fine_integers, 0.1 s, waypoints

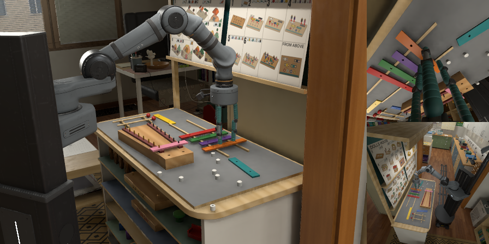R 510 -371 54, -2 1 -100, -57 -82 0, 53. Base. Camera -839 -883 586, 85 43 -31, 44 -90 -4
51046,-37148,5429,-29953,9381,265,5261,0,0,0

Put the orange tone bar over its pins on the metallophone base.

51629,-37627,5123,-29970,9347,-33,5262,20,0,-1
